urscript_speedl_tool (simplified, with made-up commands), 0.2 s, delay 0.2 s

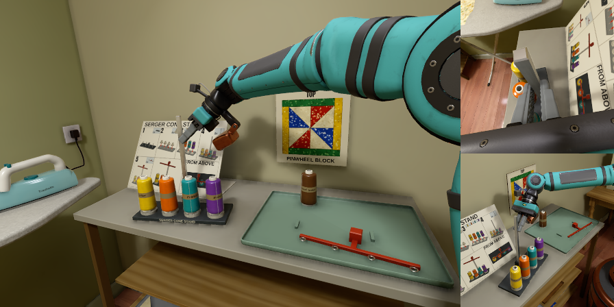R -152 139 751, -73 67 15, 20 0 98, 11. Camera 379, -2 25 97, 100 6 0

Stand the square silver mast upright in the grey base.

speedl(in_tool([-0.018, 0.000, 0.017, 0.00, 0.00, 0.00]), a=5)
rq_move(255)
